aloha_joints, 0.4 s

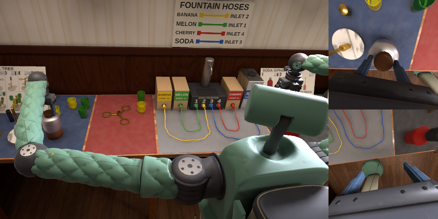R joints -4 119 16 132 119 -79 44, 510 -387 338, 0 0 -100, 0 -100 0, 110. L joints 87 77 -82 72 -92 94 -22, 724 852 176, 0 0 -100, -28 -96 0, 58. Torso joints 666. Base. Camera -377 442 1020, 77 -17 -61, -17 -98 5
[1.517, 1.348, -1.432, 1.248, -1.612, 1.646, -0.390, 0.53, -0.065, 2.085, 0.278, 2.298, 2.085, -1.371, 0.766, 1.00, 0.666, 0.000, 0.000, 0.000]

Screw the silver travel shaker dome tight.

[1.512, 1.349, -1.429, 1.250, -1.612, 1.643, 0.507, 0.53, -0.066, 2.085, 0.277, 2.299, 2.083, -1.369, 0.766, 1.00, 0.667, 0.000, 0.000, 0.000]
